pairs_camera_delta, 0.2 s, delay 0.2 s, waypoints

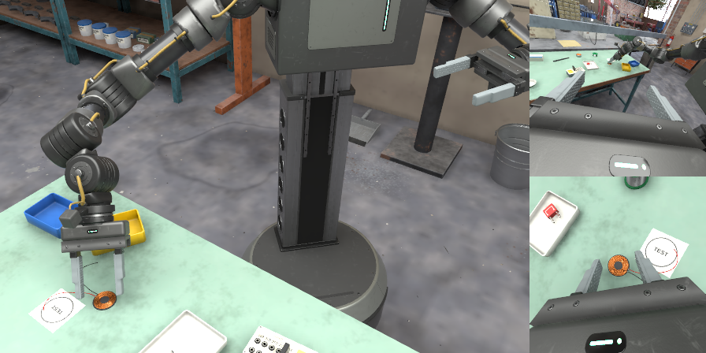R -297 204 858, 8 100 -5, -99 7 -9, 59. L 360 -171 881, -94 31 -14, -30 -57 77, 110. Camera 715, 0 -79 -61

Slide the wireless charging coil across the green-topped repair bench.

R: position x=+2 y=+9 z=+5 | L: position x=+0 y=+0 z=+0
